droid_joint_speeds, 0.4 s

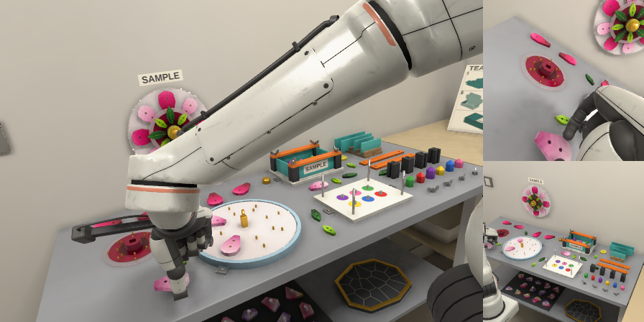R joints -54 -6 126 -60 60 74, 417 305 29, 0 0 -100, 98 -18 0, 19, tips 24 39 155, 25 93 157, 9 64 89, -14 60 80, -31 59 73. Torso joints 364. Base. Camera -64 338 426, 88 -34 -34, -39 -91 -11

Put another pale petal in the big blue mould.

[0.41, -0.30, 0.16, 0.01, 0.21, -0.11, 0.97, 0.000, 0.000, 0.000, 0.000, 0.000, 0.000, 0.000, 0.000, 0.000, 0.000, 0.003, -0.002, 0.000, 0.000, 0.000, 0.000, 0.000, 0.000, 0.000]
